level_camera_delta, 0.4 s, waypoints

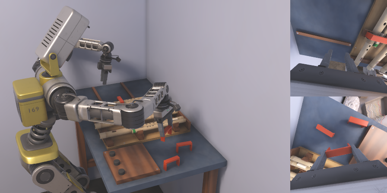R 99 865 1349, 15 99 -9, -51 0 -86, 74. L -251 841 1854, -16 98 -6, 37 0 -93, 40. Base. Camera 988, 0 45 89, 100 0 0

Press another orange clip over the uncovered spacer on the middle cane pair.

R508493651500447500488 L500500500 B500500500
